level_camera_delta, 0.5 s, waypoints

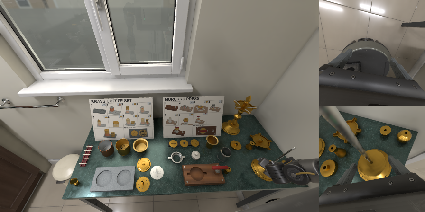R 623 759 295, 50 76 42, 64 0 -77, 92. L -298 1100 -185, 0 99 11, 0 -11 99, 110. Base. Camera 1624, 0 69 72, 100 0 0

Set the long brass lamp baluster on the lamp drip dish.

R434472483500508499500 L500500500 B500500500
